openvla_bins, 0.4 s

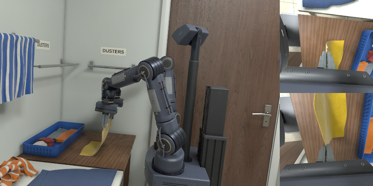R -173 146 1597, -16 98 14, -98 -17 6, 2. L -191 172 1393, -16 98 14, -98 -17 6, 2. Base. Camera 552, 8 -99 -13

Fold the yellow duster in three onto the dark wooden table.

106 129 133 128 129 121 0 107 129 133 128 129 122 1 128 128 128
